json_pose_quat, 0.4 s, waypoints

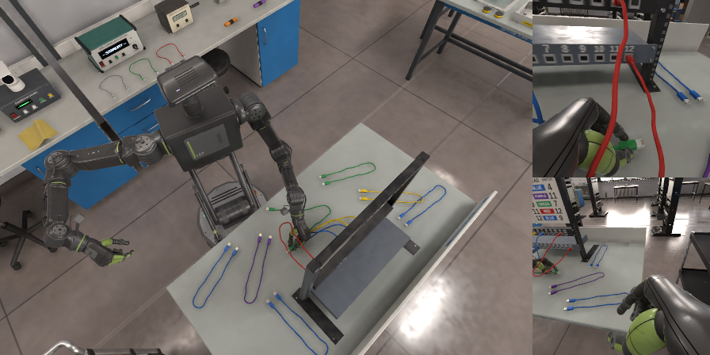R 330 -422 287, -12 63 -77, 98 18 0, 14, tips 15 26 124, 15 67 125, 6 44 74, -10 40 66, -22 39 60. L 532 151 28, 23 -60 -76, -93 -36 0, 2, tips 15 -34 125, 17 -58 126, 7 -45 63, -10 -43 56, -22 -42 51. Base. Camera 859 -54 1322, -47 17 -87, 44 90 -6
{"right": {"position": [0.330, -0.422, 0.287], "rotation": [0.261, -0.603, -0.722, -0.216], "gripper": 0.014, "thumb": [0.015, 0.026, 0.124], "index": [0.015, 0.067, 0.125], "middle": [0.006, 0.044, 0.074], "ring": [-0.010, 0.040, 0.066], "little": [-0.022, 0.039, 0.060]}, "left": {"position": [0.532, 0.151, 0.028], "rotation": [0.193, 0.774, -0.532, 0.284], "gripper": 0.002, "thumb": [0.015, -0.034, 0.125], "index": [0.017, -0.058, 0.126], "middle": [0.007, -0.045, 0.063], "ring": [-0.010, -0.043, 0.056], "little": [-0.022, -0.042, 0.051]}, "base": [0.000, 0.000, 0.000]}

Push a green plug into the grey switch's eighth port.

{"right": {"thumb": [0.015, 0.027, 0.124], "middle": [0.006, 0.044, 0.073], "little": [-0.021, 0.039, 0.060]}, "left": {"position": [0.533, 0.153, 0.049], "rotation": [0.188, 0.783, -0.519, 0.287], "gripper": 0.000, "thumb": [0.016, -0.046, 0.121], "index": [0.018, -0.046, 0.122], "ring": [-0.011, -0.042, 0.056]}}
